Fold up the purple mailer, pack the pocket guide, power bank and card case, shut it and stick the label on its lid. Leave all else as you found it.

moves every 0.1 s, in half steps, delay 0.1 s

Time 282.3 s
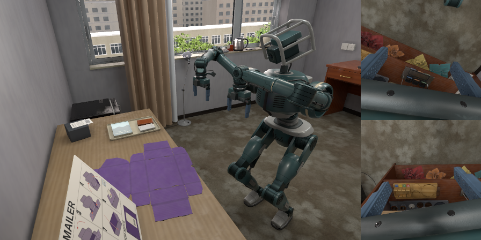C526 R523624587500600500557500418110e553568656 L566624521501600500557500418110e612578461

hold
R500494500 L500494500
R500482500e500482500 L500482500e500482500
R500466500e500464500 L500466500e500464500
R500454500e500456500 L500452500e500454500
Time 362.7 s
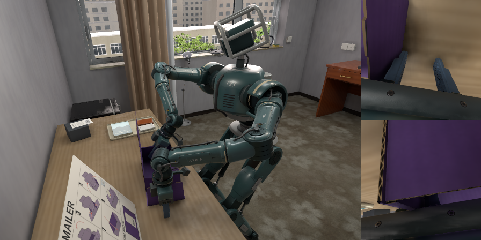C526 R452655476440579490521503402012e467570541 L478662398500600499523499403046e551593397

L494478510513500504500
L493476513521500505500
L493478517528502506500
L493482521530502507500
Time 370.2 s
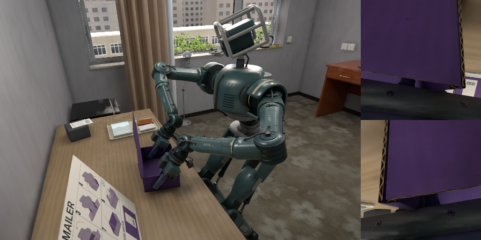C526 R452655476440579490520503402012e467570541 L465657424440578484523498403015e560595394

L497496490
L498498487497500499494
hold
hold
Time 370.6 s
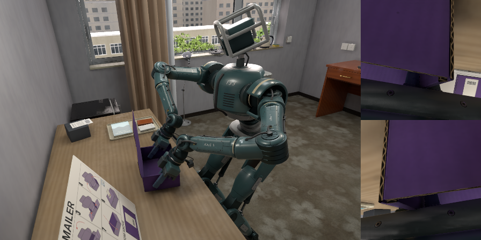C526 R451655476440579490520503402012e467570541 L466655423441579486521498402006e561594394

L496502493
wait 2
L497508490496496500506
L498510487491492500500
L497512486
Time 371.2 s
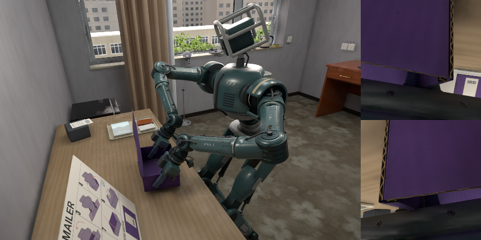C526 R451655476440579490520503402012e467570541 L466655423441579485521497402007e561594394

L497512490496496500500
L497518490497496499500
L497528490
L499536489
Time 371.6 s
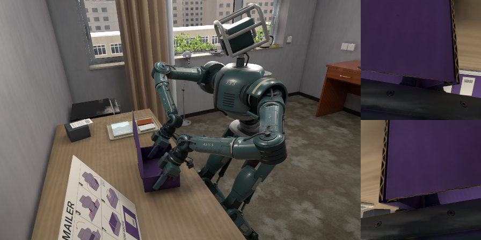C526 R451655476440579490520503402012e467570540 L466656422441578480524494403013e560595394

L499546489
L499554489
L499558489
L499558489
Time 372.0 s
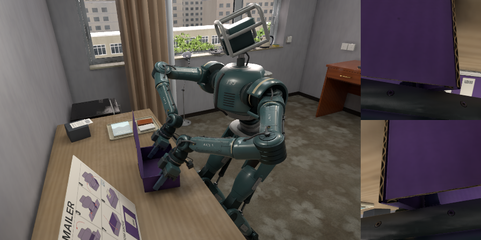C526 R451655476439579490520503402012e467570540 L466657423441578480524494403012e560596395

hold
hold
L496556488
R495526503501500506518 L496550488497498504517
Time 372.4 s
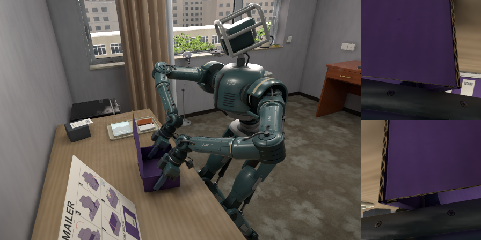C526 R451655476439579490520503402012e467570540 L466657423443580481524494403012e559595395

R496516502 L497530495
R499500503 L500504500496498506500e504500498
R511474504 L512474505
R526444507499500507540e511458504 L524446508
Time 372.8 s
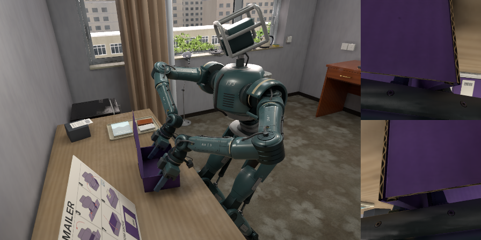C526 R451655476439579491520504402030e467570541 L466657423444581480524493403029e559594395

R540422513498500505540e514440511 L535422507
R546420524499500503540e512440523 L543418505504500498500
R533428557500500500540e504442552 L547430492522504482500e553476489
R516440590502500499540 L547442474539510467500
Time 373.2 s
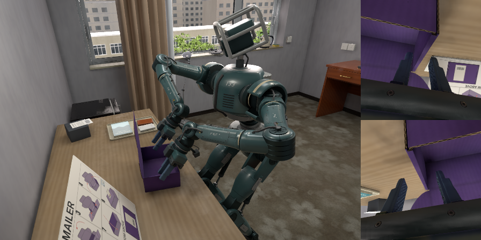C526 R460640479437577490520503402056e469559544 L474643424443580480525494403029e566589392

R485466604504490498540 L545456455547514461500
R456490603509478496536e486486632 L541464444550514461500
R439502589516464492500e493496638 L537472436550514461500
R437502570521450489500e497520640 L536476435548514462500
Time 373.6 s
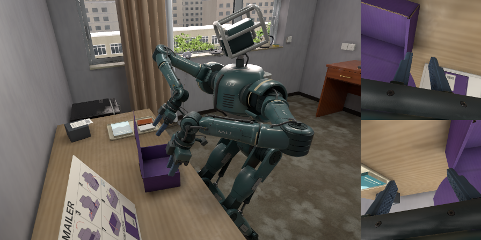C526 R457631500439578487529506404092e467551568 L484632415467594512519519404029e575585391

R433500563523444488500e502538633 L528484450537512470500
R429500563523442488500 L517490471524508481470
R430500562524442490500 L509496487511502490500
R431500559524444490500 L504500494503500496500
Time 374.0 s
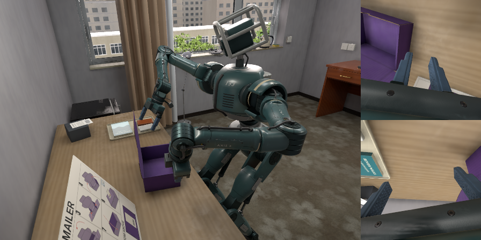C526 R443631515454587479565516425110e469557596 L489627404490591540517541411028e570585392

R432500557524444490500e507536546 L500502500
R430500557524444490500e498552537 L498502501
R430502562524444490500e495544521
R429502563524442490500
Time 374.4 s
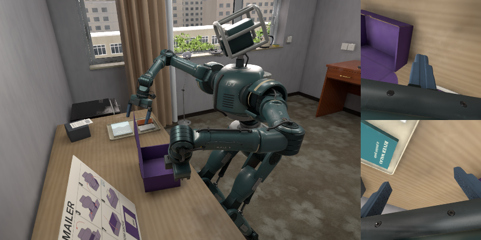C526 R428631528472594479591518462110e471565608 L490627403492591541518542411000e569585392

R430502562527442491500
R430504562527442491500
R428506561526442489500
R427508564524442490500
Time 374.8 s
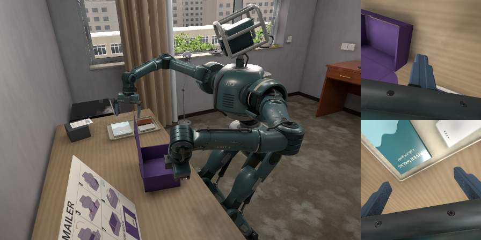C526 R413631542489599488599512507110e468569605 L490627403492591541518542411000e569585392

R422512568517458494500e478512453
R420516572510480497500
R443510551505492502500
R477504521
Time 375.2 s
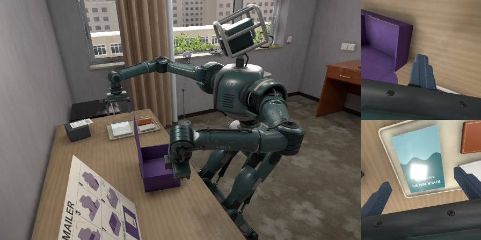C526 R397634557498600498593502538110e463573595 L490627403492591541518542411000e569585392

hold
hold
hold
hold
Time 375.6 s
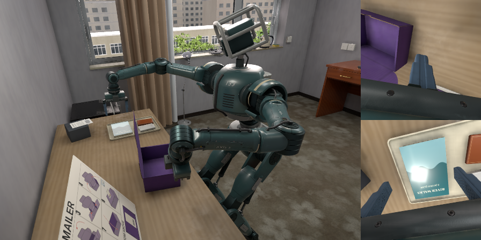C526 R394634559497600499592503539110e463573594 L490627403492591541518542411000e569585392

hold
R499500498 L502500499
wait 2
R500500500
hold
R504512496499500503500
R514540484496500509500
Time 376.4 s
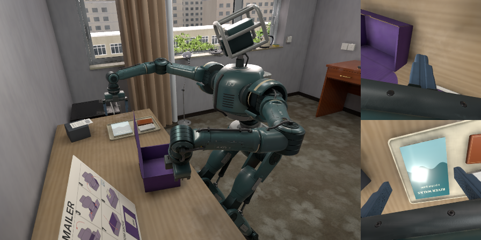C526 R394634559497600499592504539110e463573594 L490627403492591541518542411000e569585392

R524564472494502514500
R529570468493502517500e511512535
R526564471492500515500e508510525
R516550483493500508500 L500500500
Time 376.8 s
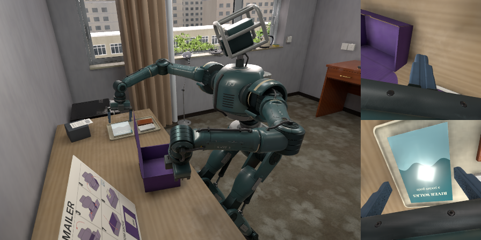C526 R399648553486599495591515538110e464576600 L490627403492591541518542411000e569585392

R506538495
R501532497
R496526497
R488512495
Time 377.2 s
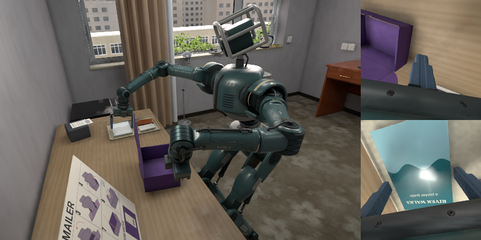C526 R400656552483598493591518537110e465579602 L490627403492591541518542411000e569585392

R483508493503500496500
R483516497509500482500 L498502501
R490520498512500476484
R496514497506500486500
